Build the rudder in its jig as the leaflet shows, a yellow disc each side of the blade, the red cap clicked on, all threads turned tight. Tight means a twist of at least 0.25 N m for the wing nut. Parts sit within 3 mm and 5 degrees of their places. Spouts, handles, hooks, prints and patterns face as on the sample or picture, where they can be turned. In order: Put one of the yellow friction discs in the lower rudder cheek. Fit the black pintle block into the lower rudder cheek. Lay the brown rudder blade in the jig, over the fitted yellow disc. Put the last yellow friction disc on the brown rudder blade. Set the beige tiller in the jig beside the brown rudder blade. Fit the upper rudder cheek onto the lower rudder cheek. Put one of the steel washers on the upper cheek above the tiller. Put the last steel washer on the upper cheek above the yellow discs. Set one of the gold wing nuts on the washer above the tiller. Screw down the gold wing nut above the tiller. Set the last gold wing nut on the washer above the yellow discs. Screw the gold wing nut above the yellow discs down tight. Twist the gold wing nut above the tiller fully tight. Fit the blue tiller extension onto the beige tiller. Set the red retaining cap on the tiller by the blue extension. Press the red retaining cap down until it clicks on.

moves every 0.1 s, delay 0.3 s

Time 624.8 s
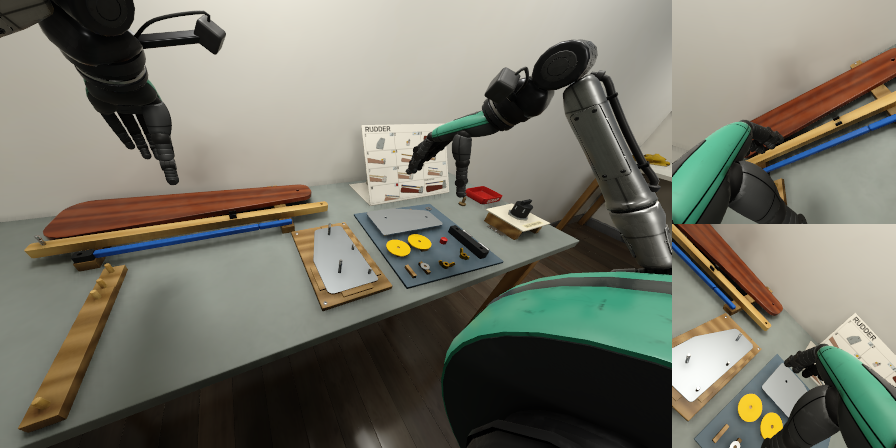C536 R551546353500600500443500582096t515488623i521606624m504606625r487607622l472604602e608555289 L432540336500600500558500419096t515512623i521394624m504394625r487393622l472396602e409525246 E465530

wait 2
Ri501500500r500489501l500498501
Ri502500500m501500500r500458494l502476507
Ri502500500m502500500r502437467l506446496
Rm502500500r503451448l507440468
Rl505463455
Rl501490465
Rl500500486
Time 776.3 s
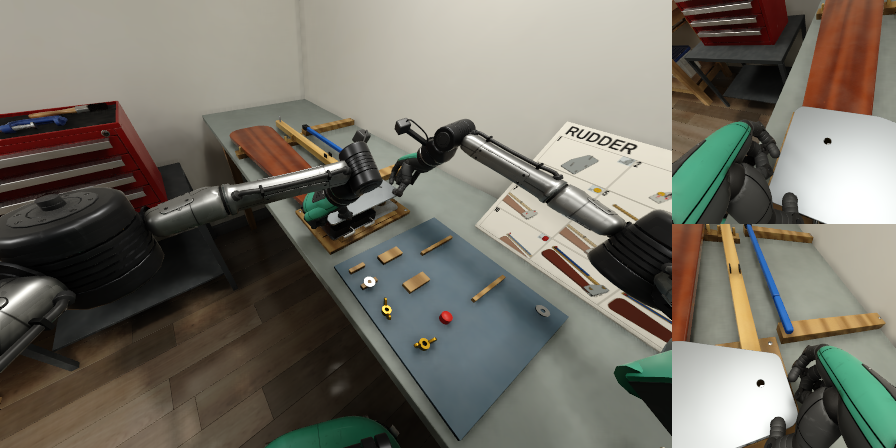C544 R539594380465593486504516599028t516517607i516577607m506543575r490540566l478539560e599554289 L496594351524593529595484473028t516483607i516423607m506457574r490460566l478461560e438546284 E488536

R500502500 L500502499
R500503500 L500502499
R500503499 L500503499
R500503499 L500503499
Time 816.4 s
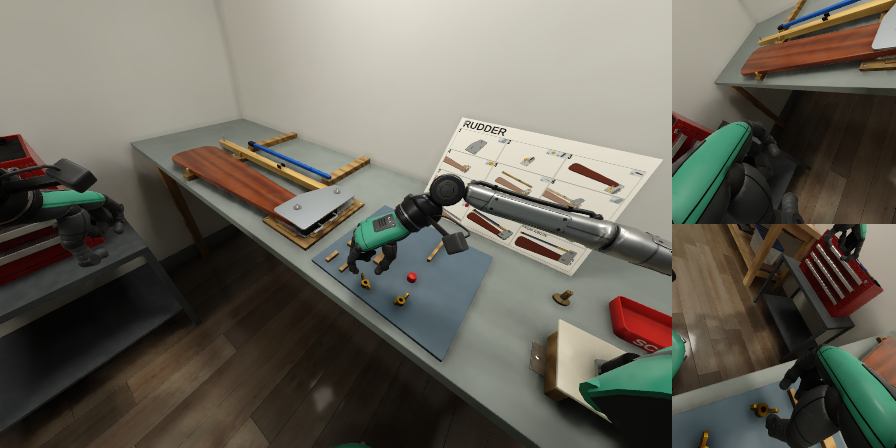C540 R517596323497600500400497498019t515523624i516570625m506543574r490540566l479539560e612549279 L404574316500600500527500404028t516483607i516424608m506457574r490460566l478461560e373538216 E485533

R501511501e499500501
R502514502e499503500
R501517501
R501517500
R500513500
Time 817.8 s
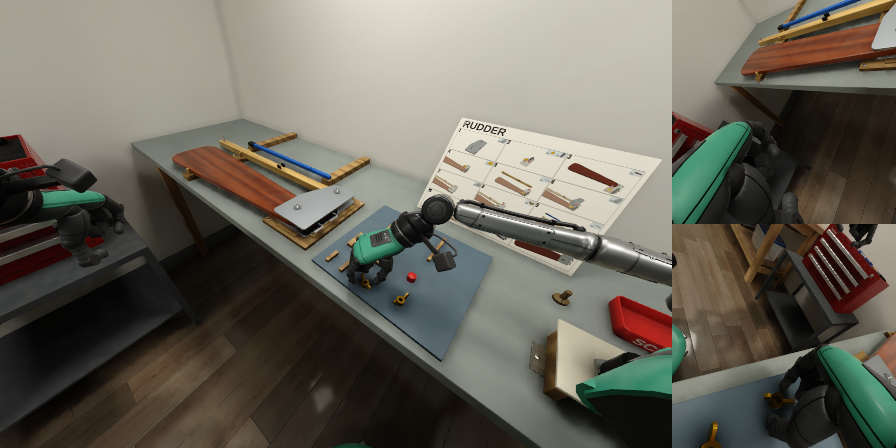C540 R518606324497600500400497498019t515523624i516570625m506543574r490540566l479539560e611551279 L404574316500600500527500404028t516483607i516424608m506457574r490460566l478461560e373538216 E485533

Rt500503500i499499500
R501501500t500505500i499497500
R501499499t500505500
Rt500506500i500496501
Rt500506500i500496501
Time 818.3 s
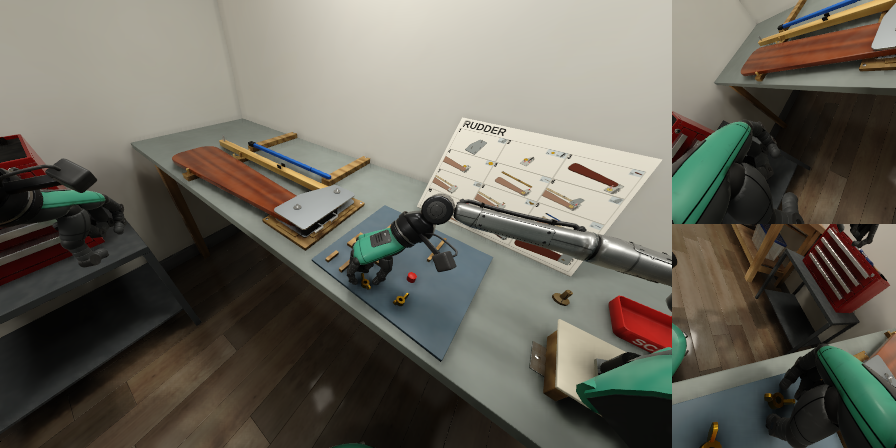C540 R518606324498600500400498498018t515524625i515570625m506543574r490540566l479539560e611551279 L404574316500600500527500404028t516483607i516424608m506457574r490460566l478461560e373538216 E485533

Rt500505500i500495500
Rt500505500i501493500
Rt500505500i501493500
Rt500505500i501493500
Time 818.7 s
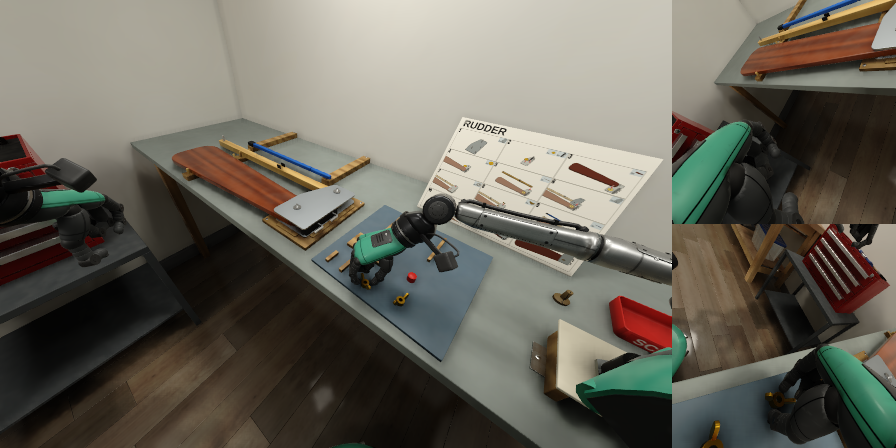C540 R518606323498600500400498498010t515530625i515567626m506543574r490540566l479539560e612550279 L404574316500600500527500404028t516483607i516424608m506457574r490460566l478461560e373538216 E485533

Rt501505498i501494498m500500499
Rt501511496i501490496m500500497r500500497l500500498
Rt502516494i502486494l501500497
R500498500m500500497r500500497
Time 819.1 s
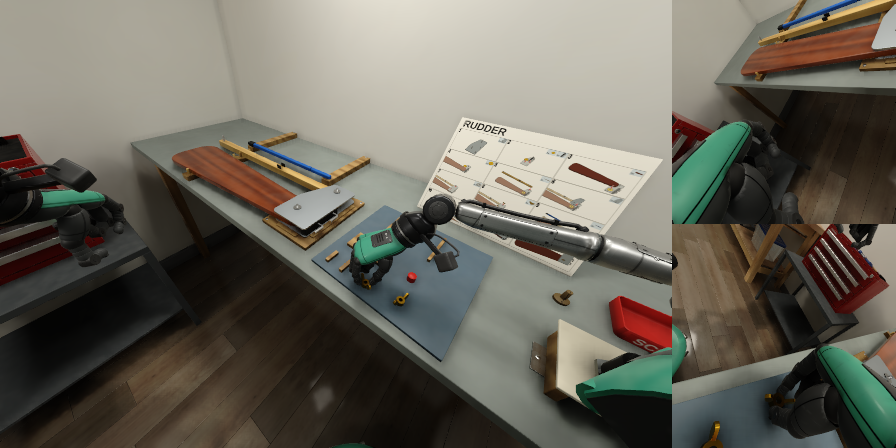C540 R518606323497600500400497498004t515533625i516561627m506543574r490540566l479539560e612550279 L404574316500600500527500404028t516483607i516424608m506457574r490460566l478461560e373538216 E485533

R500496500i503485495m500500497r500500497l501501497
R500493500m500500497r500500497
R500490499m500500497r500500497l500500498
R500484499m500500497r500500497l500500498
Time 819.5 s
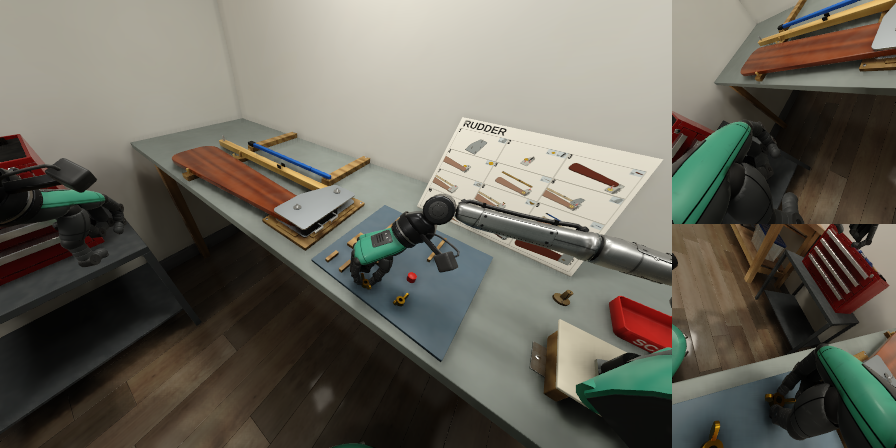C540 R518606323497600500400497498003t515534624i515561625m506544571r490540563l479539557e612550279 L404574316500600500527500404028t516483607i516424608m506457574r490460566l478461560e373538216 E485533

R500477500
R502471504500501500500m500500497r500501498l500501498
R505471510500503500500
R510476521499507500500m500500497r500501498l500501498
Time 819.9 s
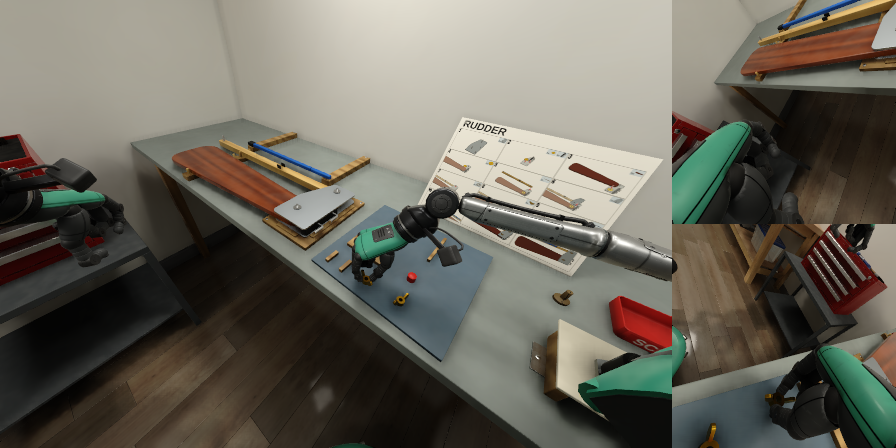C540 R518601323497600500400497498003t515535624i517561626m507544567r490540560l479540554e612549279 L404574316500600500527500404028t516483607i516424608m506457574r490460566l478461560e373538216 E485533

R515483531499511500500
R519490540500515500500
R522494545500516500500m500501499r499502499l500501499
R523496548500517500500
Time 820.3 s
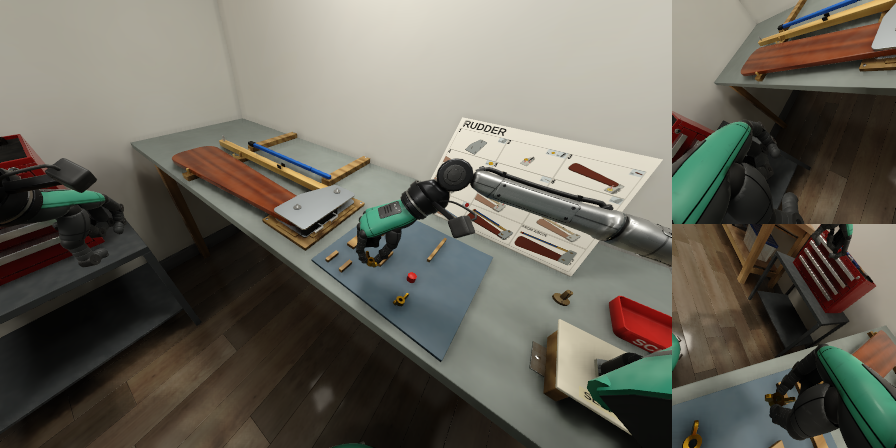C540 R520590328497600500400497503003t515535624i517561626m507544564r491541557l479541552e612547279 L404574316500600500527500404028t516483607i516424608m506457574r490460566l478461560e373538216 E485533

R524496549501517500500e494499508
R524496549501517499500e493498509
R523496548501517499500
R521497544501516500500
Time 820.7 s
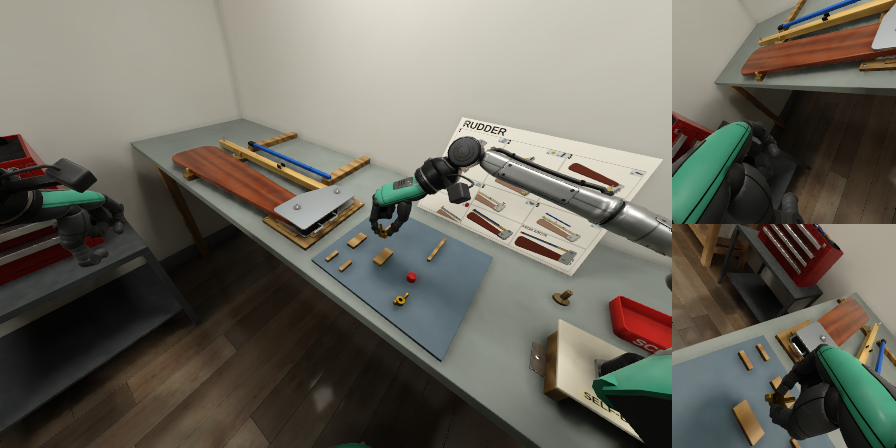C540 R529586347497600500404497527003t515535624i517561626m507545563r490542556l478542551e610547282 L404574316500600500527500404028t516483607i516424608m506457574r490460566l478461560e373538216 E485533

R518497539501515500500
R514498529501511500500
R509498518501507499500t503514496r500501500
R504499509
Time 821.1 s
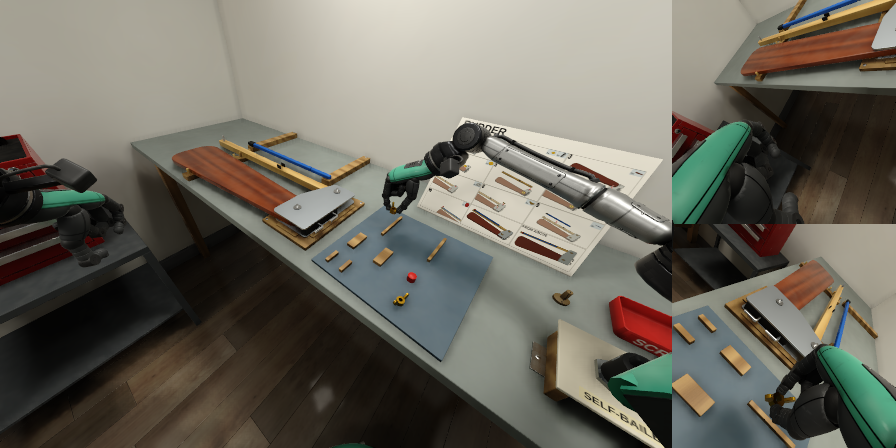C540 R539585368497600501413497550003t515535624i517561626m507545562r490542556l478542550e606547287 L404574316500600500527500404028t516483607i516424608m506457574r490460566l478461560e373538216 E485533

hold
hold
hold
hold
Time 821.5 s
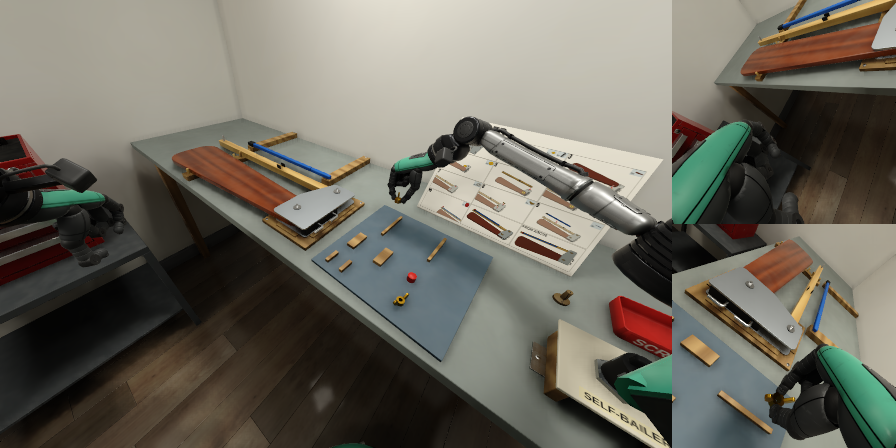C540 R543584377498600501420498559003t516534624i517561626m507545562r490543556l478542550e603547290 L404574316500600500527500404028t516483607i516424608m506457574r490460566l478461560e373538216 E485533

hold
B503499503
B509498511
B517497522
B524496531
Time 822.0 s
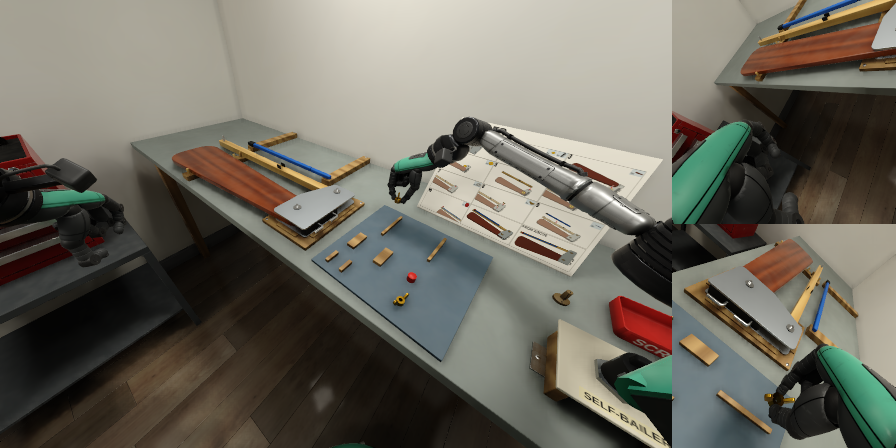C540 R543584377498600502420498559003t516534625i517560626m507545562r490543556l478542550e603547290 L404574316500600500527500404028t516483607i516424608m506457574r490460566l478461560e373538216 E485533

B530495538
B533494542
B533494543
B530495539
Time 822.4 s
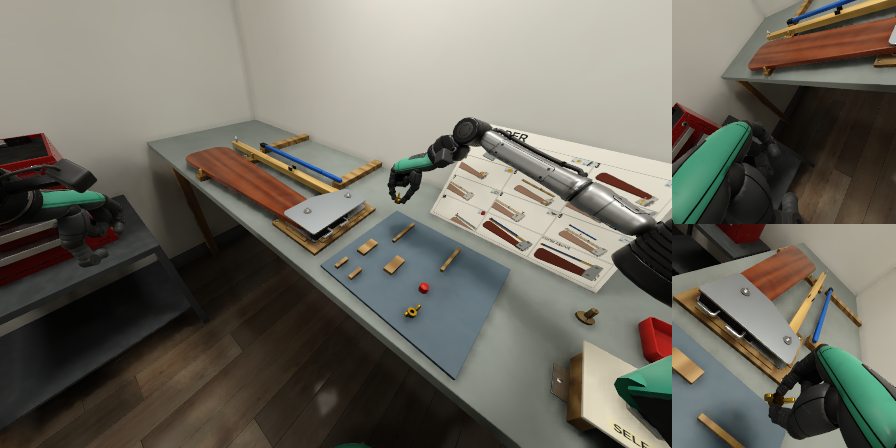C540 R543584377498600502420497559003t516534625i517560626m507545562r490543556l478542550e603548291 L404574316500600501527500404028t516483607i516424608m506457574r490460566l478461560e373538216 E485533

B524496531
B516498521
B507499510
hold
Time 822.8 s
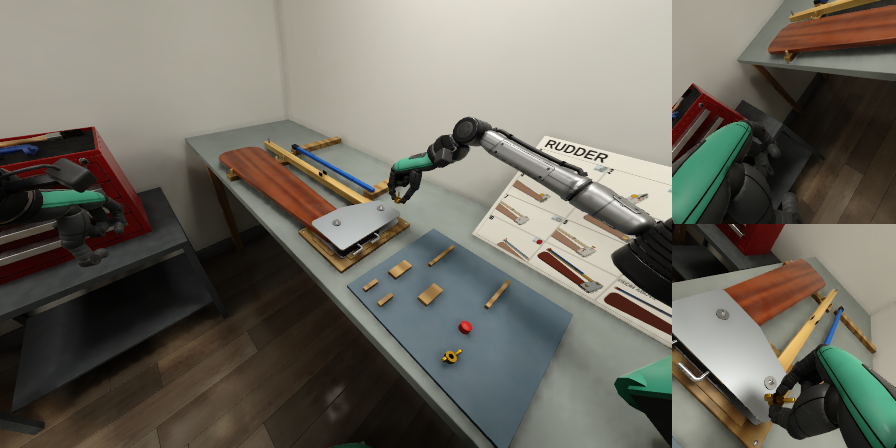C540 R543584377498600502420498559003t516534625i517560626m507545562r490543556l478542550e601547292 L404574316500600500527500404028t516483607i516424608m506457574r490460566l478461560e373538215 E485533

hold
hold
hold
hold
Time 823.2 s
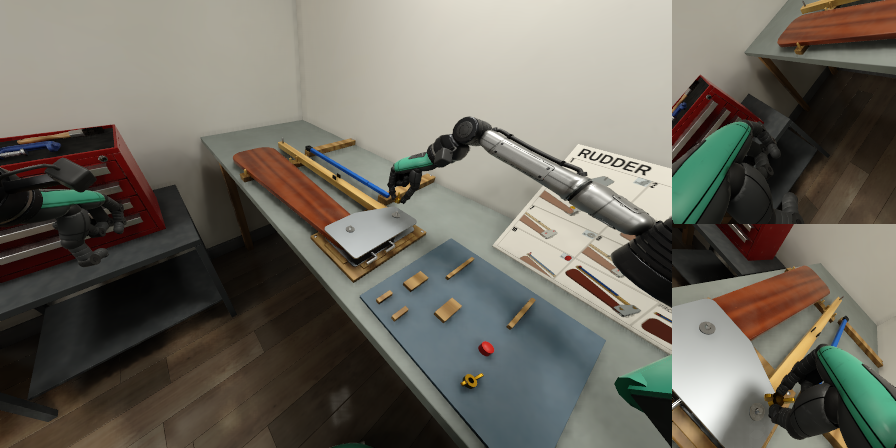C540 R543584377499600501420498559003t516534625i517560626m507545562r490543556l478542550e603547289 L404574315501600500527500404028t516483607i516424608m506457574r490460566l478461560e373538215 E485533

hold
hold
hold
hold
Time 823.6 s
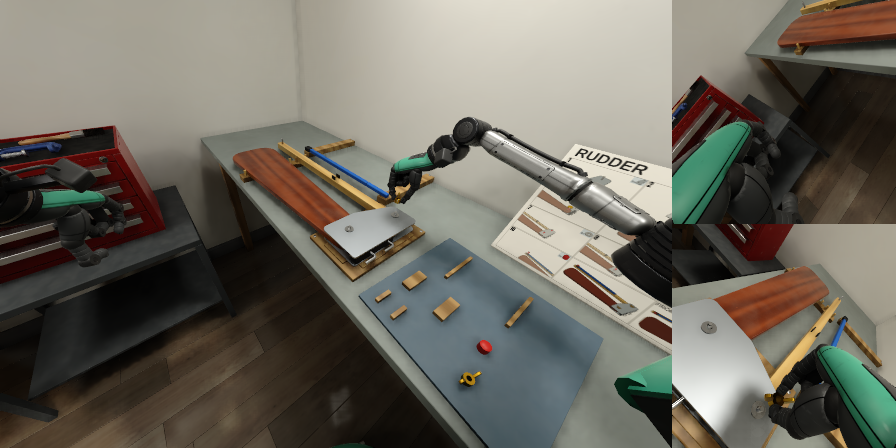C540 R543584377498600502420498559003t516534625i517560626m507545562r490543556l478542550e603547290 L404574316500600500527500404028t516483607i516424608m506457574r490460566l478461560e373538216 E485533

R498513502
R496524503
R497518502500501501500
hold
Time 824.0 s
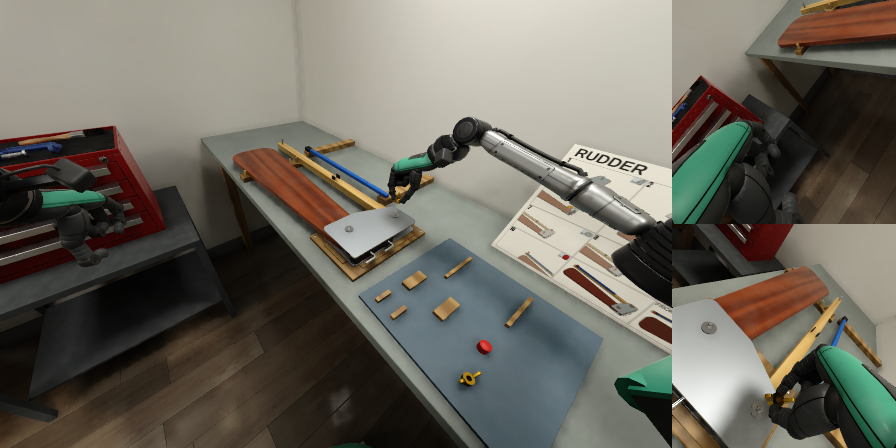C540 R543584377498600502420498559003t516534625i517560626m507545562r490543556l478542550e603547290 L404574316500600500527500404028t516483607i516424608m506457574r490460566l478461560e373538216 E485533

R501499499500500500500
R500499499
hold
R502500500
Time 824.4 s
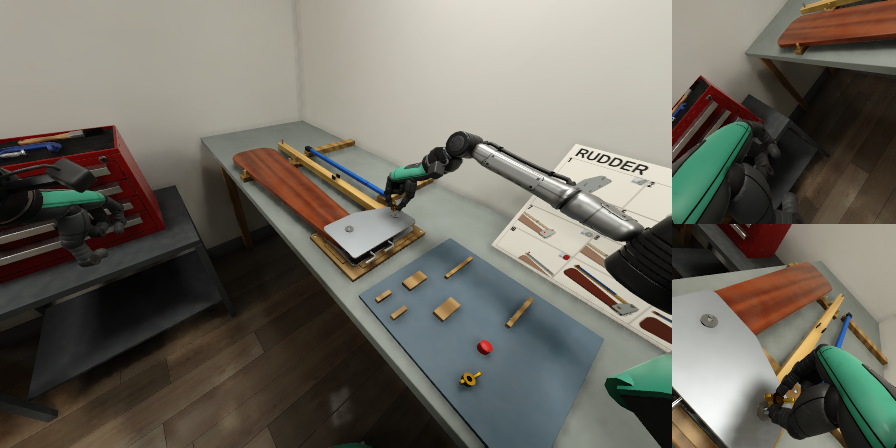C540 R542591378498600502420497560003t516534625i517560626m507545562r490543556l478542550e602550290 L404574316500600500527500404028t516483607i516424608m506457574r490460566l478461560e373538215 E485533

R504500499
R505500498t503515495i501485495
R504500498
hold
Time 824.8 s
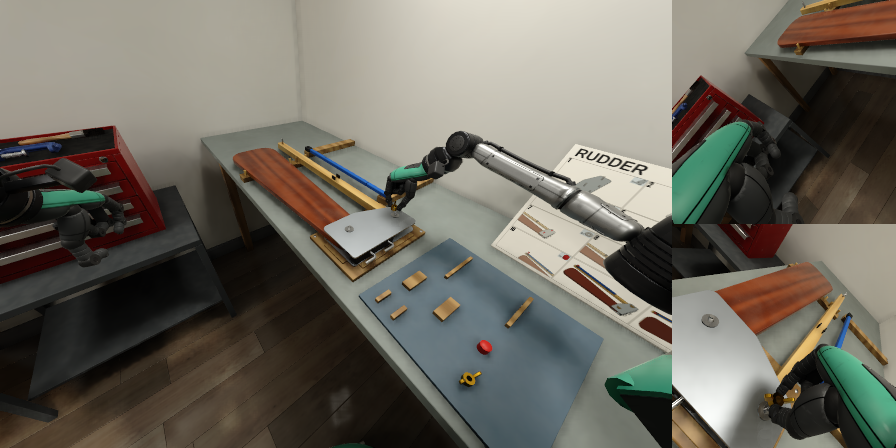C540 R542591378498600502420497560003t516534625i517560626m507545562r490543556l478542550e602550290 L404574316500600500527500404028t516483607i516424608m506457574r490460566l478461560e373538216 E485533

R501500499
hold
hold
Rt500515495
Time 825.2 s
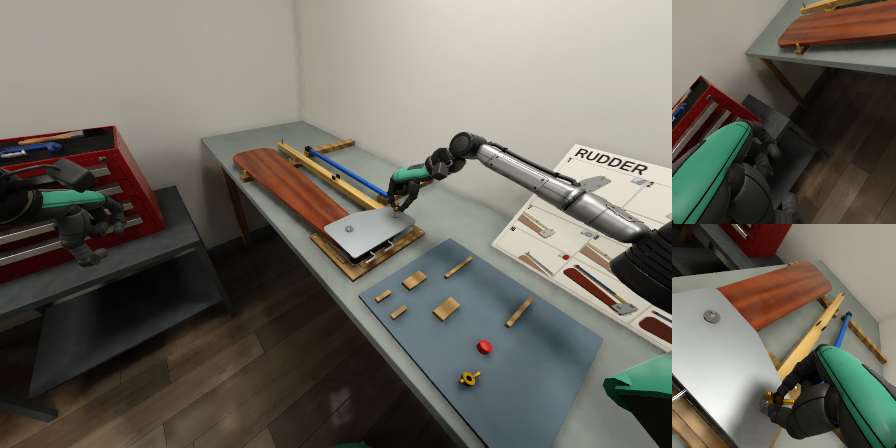C540 R544591377498600502420497560003t518534625i515561626m507545562r490543556l478542550e603550289 L404574316500600500527500404028t516483607i516424608m506457574r490460566l478461560e373538216 E485533

hold
hold
R499500499
hold
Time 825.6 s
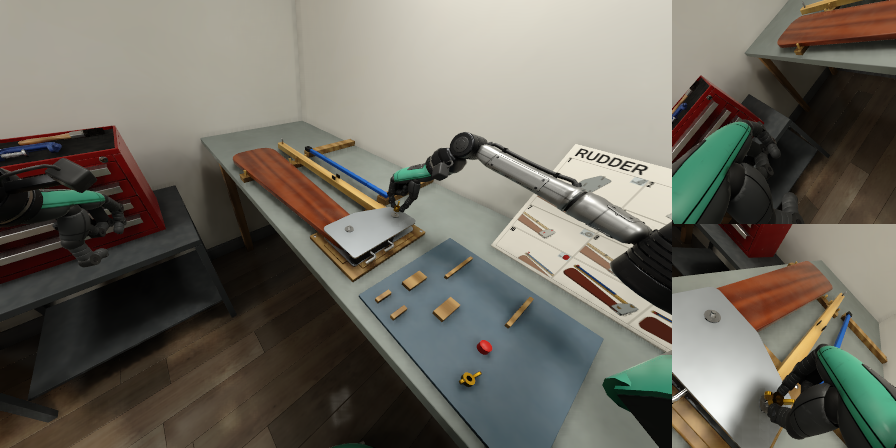C540 R544591377498600502420497560003t518534625i515561626m507545562r490543556l478542550e603550289 L404574316500600500527500404028t516483607i516424608m506457574r490460566l478461560e373538216 E485533

hold
hold
hold
R501500500
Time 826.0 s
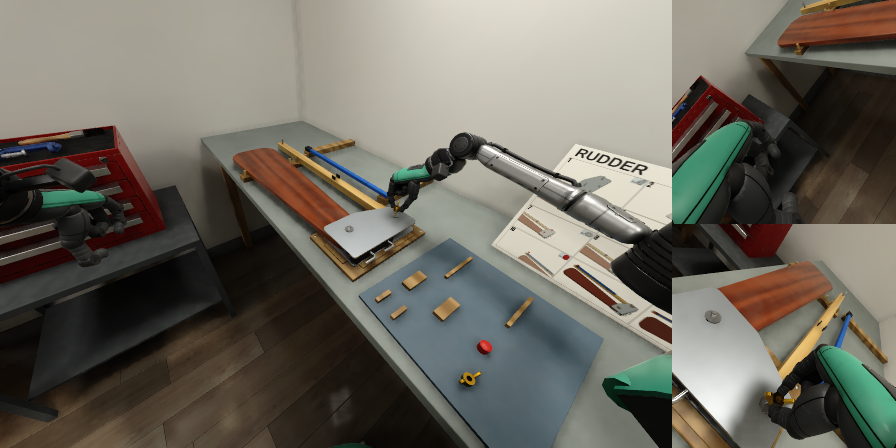C540 R544591377498600502420497560003t517534624i515561626m507545562r490543556l478542550e603550289 L404574316500600500527500404028t516483607i516424608m506457574r490460566l478461560e373538216 E485533

R501501500
R500502500
R500502500t500514495
R500502500
R500502500
R500502500
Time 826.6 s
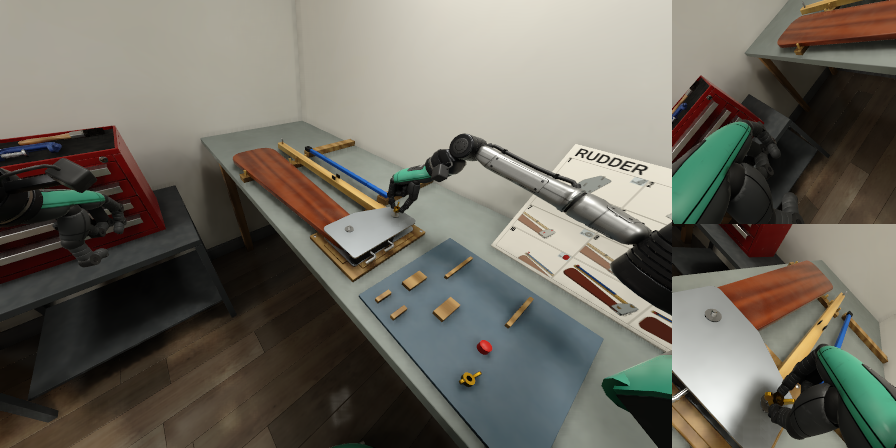C540 R544592377498600502420497560003t517534624i515561626m507545562r490543556l478542550e603550289 L404574316500600500527500404028t516483607i516424608m506457574r490460566l478461560e373538216 E485533

R500502500
R500502500
R500502500
R500502500
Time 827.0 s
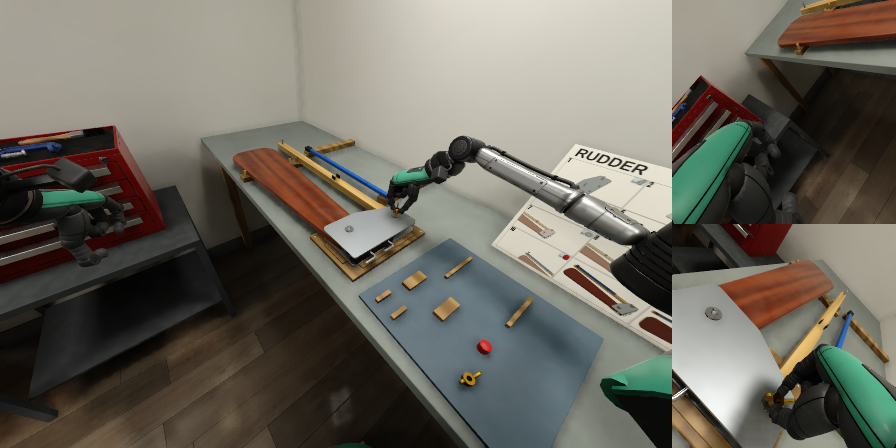C540 R544593377498600502420497560003t516534624i515561626m507545562r490543556l478542550e603550289 L404574316500600500527500404028t516483607i516424608m506457574r490460566l478461560e373538216 E485533

R500503500
R500503500
hold
R501503500
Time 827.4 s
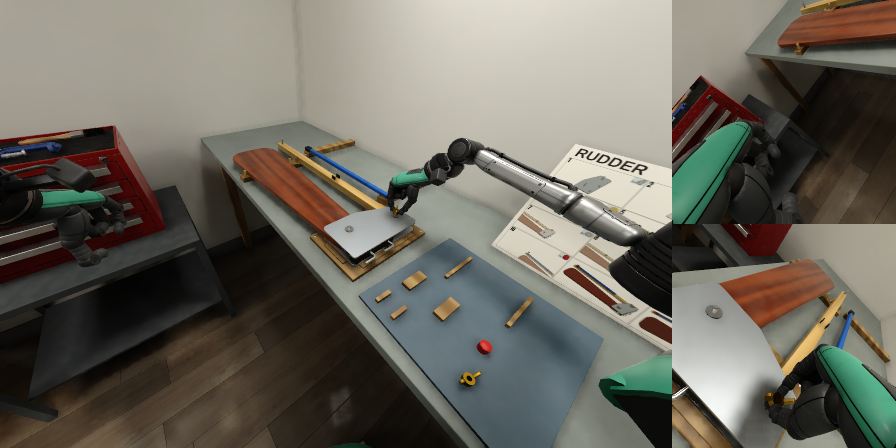C540 R544594377498600501420497560003t516534624i515561626m507545562r490543556l478542550e603550289 L404574316500600500527500404028t516483607i516424608m506457574r490460566l478461560e373538216 E485533

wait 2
R500502500500506500500
R501502500500513500500
R501503500500521499500
R501503500500529499500
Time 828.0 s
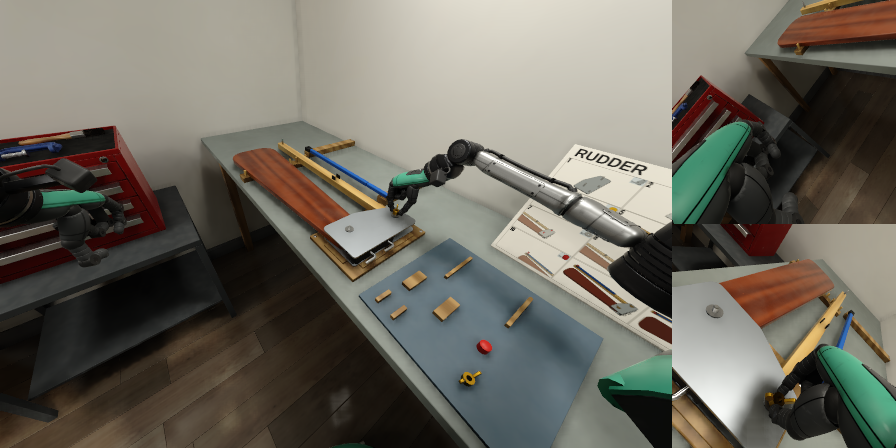C540 R544595377498600502421497561003t516534624i515560626m507545562r490543556l478542550e603551289 L404574316500600500527500404028t516483607i516424608m506457574r490460566l478461560e373538216 E485533

R501502499500534500500
R501503499500536500500
R501503500500538500500
R501502500500538500500e492500509
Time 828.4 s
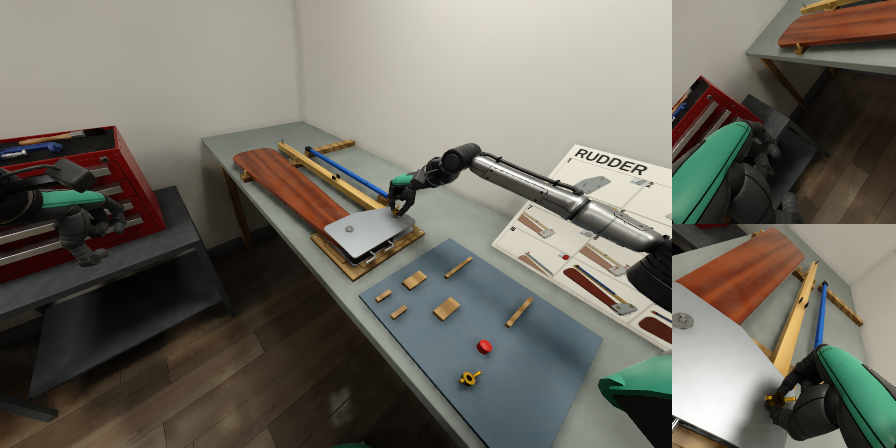C540 R544595377499600503446497584003t514534624i515560626m507545562r490543556l478542550e606550287 L404574316500600500527500404028t516483607i516424608m506457574r490460566l478461560e373538216 E485533

R501502499500536500500
R501502499500532499500
R501502500499524499500
R501502500499514499500
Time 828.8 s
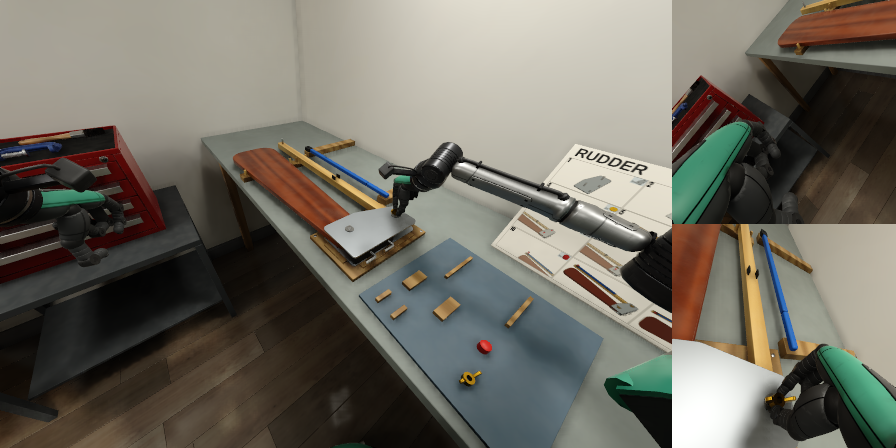C540 R544594377499600503498497600003t514534624i515560626m507545562r490543556l478542550e605549288 L404574316500600500527500404028t516483607i516424608m506457574r490460566l478461560e373538216 E485533

R501502499500507499500
hold
hold
R501502499499500500500t503511497i502489496
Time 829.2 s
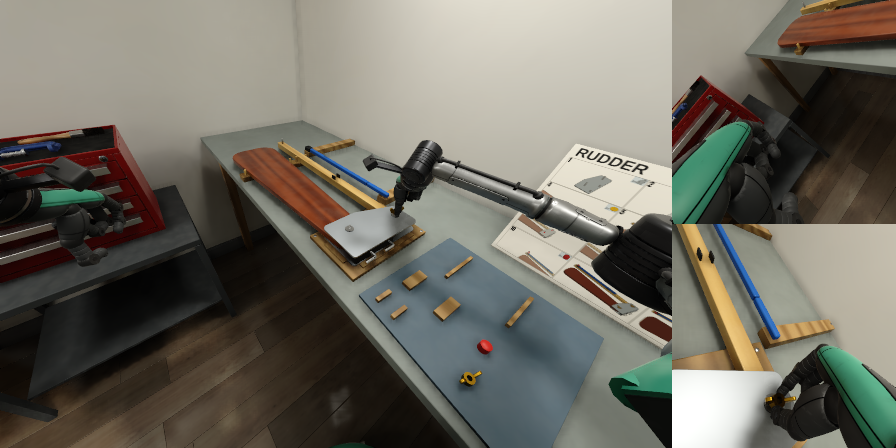C540 R544594377501600503528497596003t514534624i516560626m507545562r490543556l478542550e600551292 L404573316500600500527500404028t516483607i516424608m506457574r490460566l478461560e373538216 E485533

R501501500t501504499i501496499
Rt500499500i500501500
R501500500t500499500
R501495501499500500500t500498500i499502500
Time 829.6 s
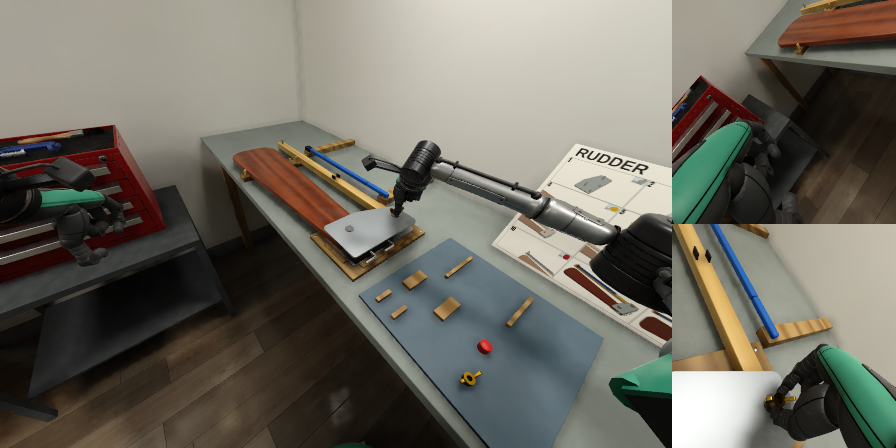C540 R544594377501600503529497596004t514534624i516560626m507545562r490543556l478542550e600551292 L404574316500600500527500404028t516483607i516424608m506457574r490460566l478461560e373538216 E485533

R501489502498500501500t500498500i499502500
R500487501498500501500t500495500i499505500m500500502r500499501l500499501
R500488500t501490500i500510500r500500503l501497503
R500490500t501487500i500512500m500499507r500498506l500499504
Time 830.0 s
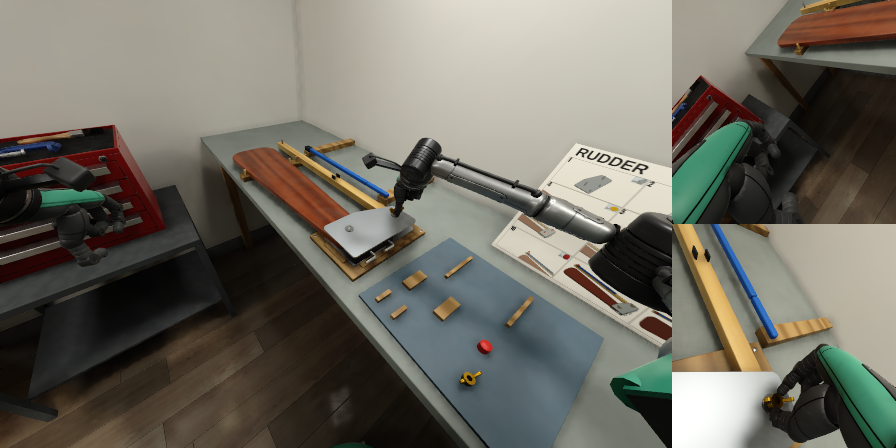C540 R544593377501600502529498596008t513531624i515562626m507545562r490543556l478542550e599550292 L404573316500600500527500404028t516483607i516424608m506457574r490460566l478461560e373538215 E485533

R499492500m500499504r500499503l501498504
Rt501495500m500499507r500497504l500499505
R500499500m500500506r500498504
Rl500501503
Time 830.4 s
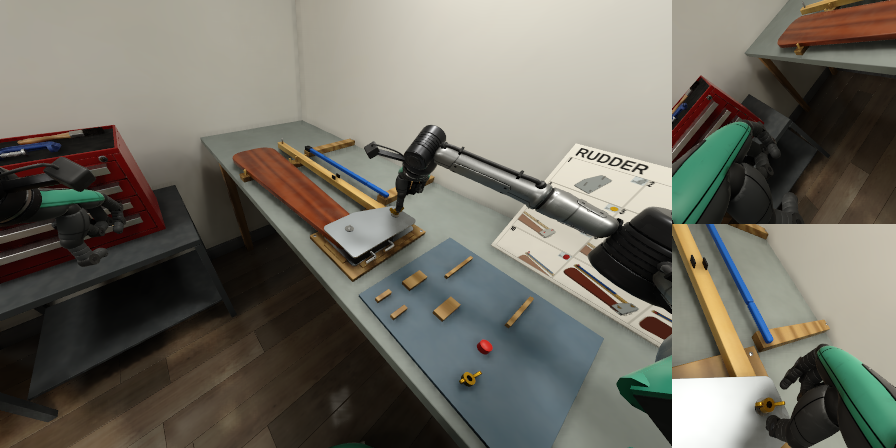C540 R544589377500600500529500596021t514522624i515572626m507544566r490542559l478540553e599549293 L404573316500600500527500404028t516483607i516424608m506457574r490460566l478461560e373538216 E485533

Rr500500502l501500502
Rr500501501
R501499503r500501501
R501499506
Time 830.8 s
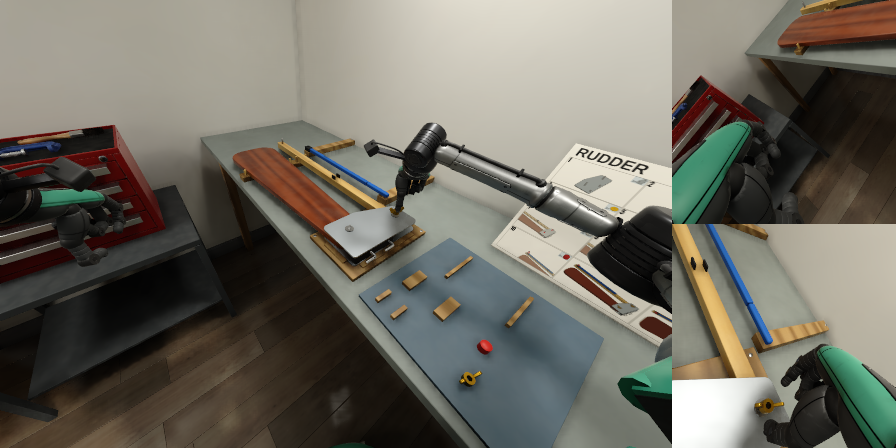C540 R544588377500600500529500596028t515517624i515576626m507544574r490539564l478539559e599549293 L404573316500600500527500404028t516483607i516424608m506457574r490460566l478461560e373538216 E485533

R502500511r500500501
R503501515
R503501518
R503502518
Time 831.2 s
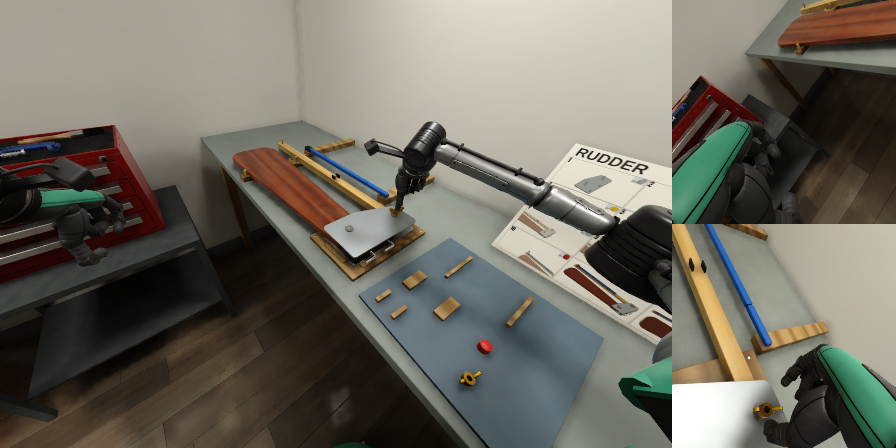C540 R544588379500600500529500596028t515517624i515576626m507544574r490540566l479539559e598549294 L404573316500600500527500404028t516483607i516424608m506457574r490460566l478461560e373538216 E485533

R503505514
R502507510
R501509505
R501509502
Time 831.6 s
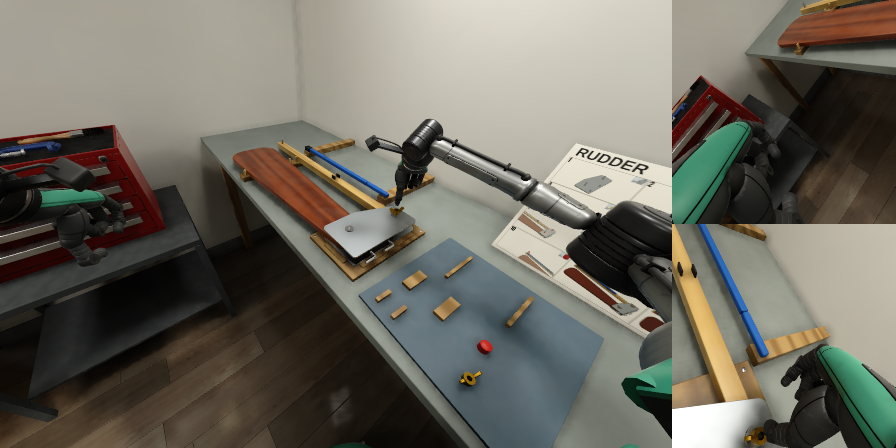C540 R546589387500600500529500596028t515517624i515576626m507544574r490540566l479539560e594550297 L404574316500600500527500404028t516483607i516424608m506457574r490460566l478461560e373538216 E485533

R500506500
R501503500
R506502498
R511500496
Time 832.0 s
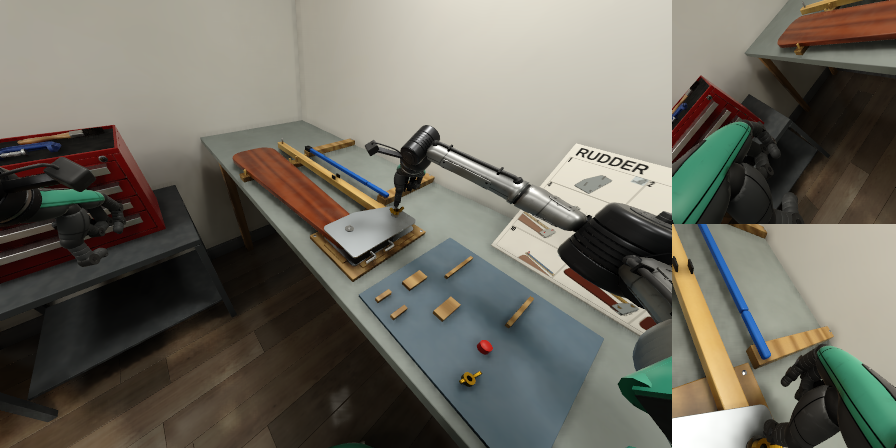C540 R546592389500600500529500596028t515517624i515576626m507544574r490540566l479539560e592551298 L404573316500600500527500404028t516483607i516424608m506457574r490460566l478461560e373538216 E485533

R511499493e511495493
R510500490
R506500487
R503501485t496497500
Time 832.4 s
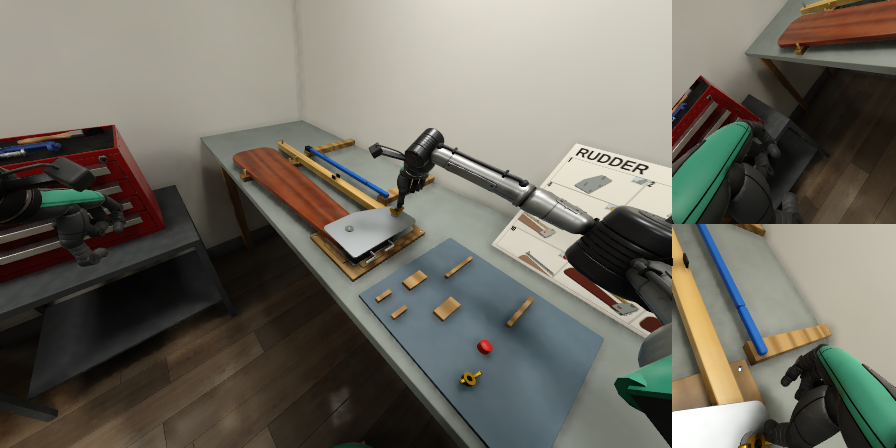C540 R549593388500600500529500596028t516517624i515576626m507544574r490540566l479539560e594551296 L404574316500600500527500404028t516483607i516424608m506457574r490460566l478461560e373538215 E485533

R499501486
R494500487t496495500
R490500490
R486500493t500495500
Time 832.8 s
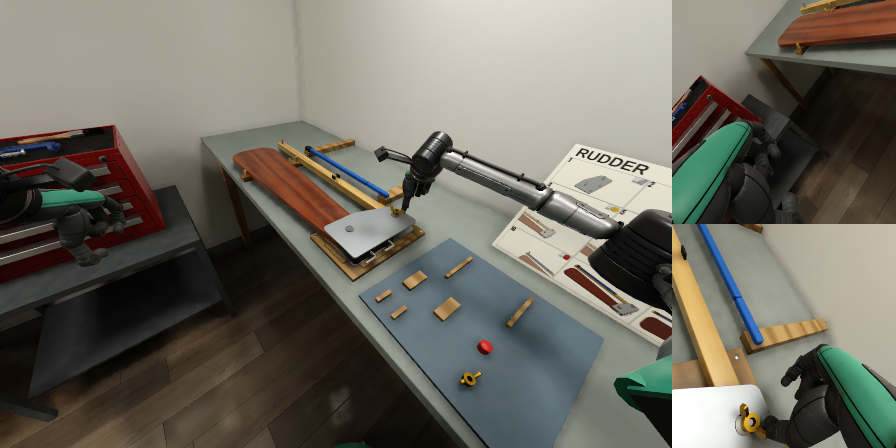C540 R551593383500600500529500596024t517520624i515576626m507544574r490540566l479539560e599550293 L404574316500600500527500404028t516483607i516424608m506457574r490460566l478461560e373538215 E485533

R485500498t502495500
R486499502
R487499506t504497501
R489499509
